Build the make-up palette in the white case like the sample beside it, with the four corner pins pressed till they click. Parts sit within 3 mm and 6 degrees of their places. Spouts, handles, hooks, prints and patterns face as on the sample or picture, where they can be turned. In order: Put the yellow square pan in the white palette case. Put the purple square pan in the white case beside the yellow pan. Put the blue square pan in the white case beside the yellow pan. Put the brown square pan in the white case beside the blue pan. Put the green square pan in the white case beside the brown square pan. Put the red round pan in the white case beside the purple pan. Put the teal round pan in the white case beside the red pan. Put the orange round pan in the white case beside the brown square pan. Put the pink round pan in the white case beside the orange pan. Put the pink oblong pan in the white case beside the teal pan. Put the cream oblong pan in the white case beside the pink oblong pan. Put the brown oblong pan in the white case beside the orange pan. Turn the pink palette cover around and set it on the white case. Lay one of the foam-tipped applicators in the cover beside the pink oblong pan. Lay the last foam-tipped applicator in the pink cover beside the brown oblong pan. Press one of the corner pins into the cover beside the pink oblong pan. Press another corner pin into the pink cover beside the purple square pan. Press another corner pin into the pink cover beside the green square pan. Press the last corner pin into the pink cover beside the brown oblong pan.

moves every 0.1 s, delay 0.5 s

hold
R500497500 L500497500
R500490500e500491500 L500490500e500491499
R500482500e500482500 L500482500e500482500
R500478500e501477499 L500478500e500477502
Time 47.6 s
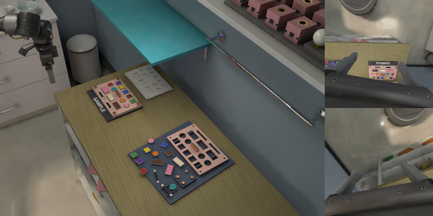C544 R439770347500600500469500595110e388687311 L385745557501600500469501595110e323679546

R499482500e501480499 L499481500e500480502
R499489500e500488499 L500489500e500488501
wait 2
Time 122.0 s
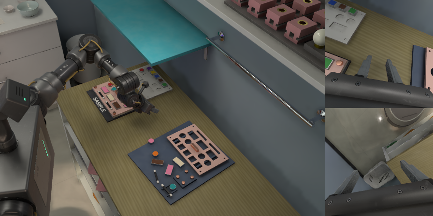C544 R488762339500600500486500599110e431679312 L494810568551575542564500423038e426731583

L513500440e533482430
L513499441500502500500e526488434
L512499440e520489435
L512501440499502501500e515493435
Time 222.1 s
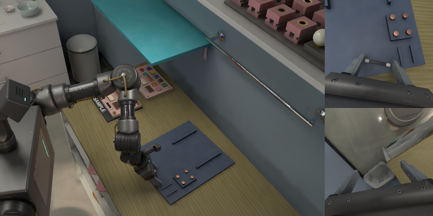C544 R488762339500600500486500599110e431679313 L497820479546588512524500403072e468721519

L500499500
L500493500
L500488501
L499488509500499500500
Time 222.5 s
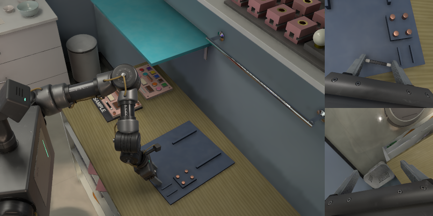C544 R488762339500600500486500599110e431679313 L497819479546588512524500403068e468721519

L497492519500498500500
L495495532499498500500e491493529
L493495541499497500500
L492494550500497500500
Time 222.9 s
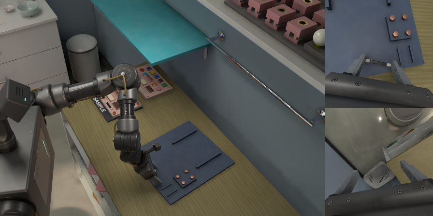C544 R488762339500600500486500599110e431679313 L497818479546588512524500403068e468721519

L491493555500497500500
L491493558500497500500
L491493558500496500500e468497554
L491495558500496500500e465499551
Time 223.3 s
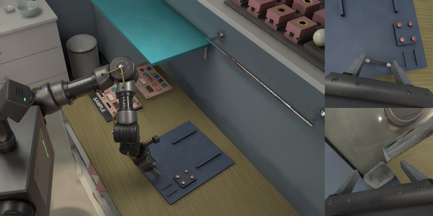C544 R488762339500600500486500599110e431679313 L496815488546588512526500403068e466717525

L491498557500497500500e461505552
L491499557500497500500e457517554
L491500558500497500500e453520551
L491499558500496500500
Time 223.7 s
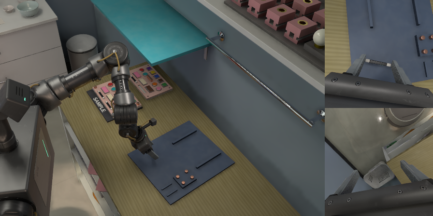C544 R488762339500600500486500599110e431679313 L493812506546588514529500404068e457716546

L491499558501496500500
L491498557501497500500
L491499557500497500500
L491499557500497500500e451519526
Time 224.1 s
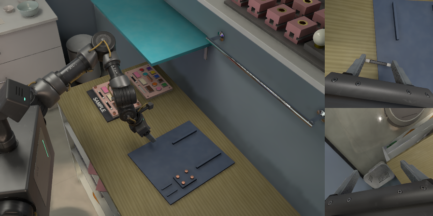C544 R488762339500600500486500599110e431679313 L490811532545588516534500406068e442718568

L491500558500496500500
L491500557500496500500
L491500556500497500500
L491499557500497500500
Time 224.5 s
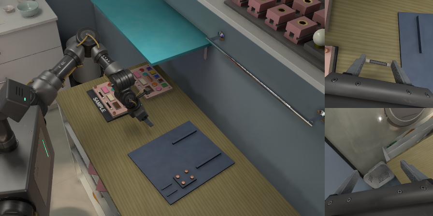C544 R488762339500600500486500599110e431679313 L487811555544588519539500408068e422724584

L491499557501497500500
L491501557501497499500
L492504556500497500500
L492506551500496500500
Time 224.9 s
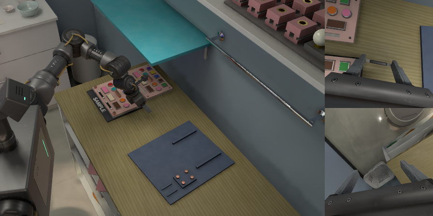C544 R488762339500600500486500599110e431679312 L483811578543588520543500410068e405731593

L494506543501496500500e494500500
L495505532501497499500
L497503521500498499500
L498502511500499500500
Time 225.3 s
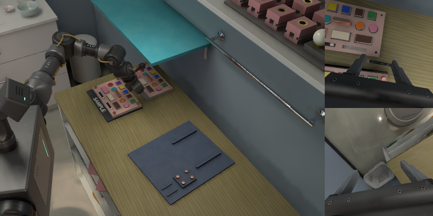C544 R488762339500600500486500599110e431679312 L480811601542588522546500411068e393735596

hold
hold
hold
hold
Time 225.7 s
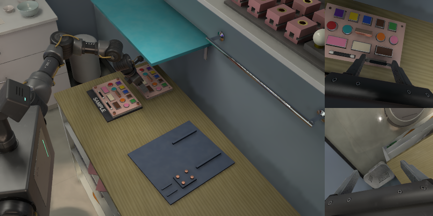C544 R488762339500600500486500599110e431679313 L478813617542588524550500414068e390736597

hold
L500502499500499500500
L500505499
L500506499
